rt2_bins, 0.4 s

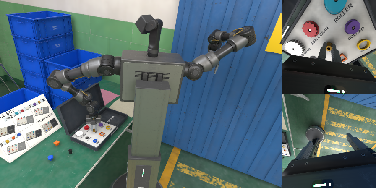R 374 -493 1299, 0 0 -100, -1 -100 0, 110. L 139 378 855, 0 0 -100, 13 -99 0, 17. Base. Camera -997 122 1845, 87 -6 -50, -3 -100 8

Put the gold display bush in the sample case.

0 128 128 128 128 128 128 0 128 128 124 128 128 128 255 128 128 128
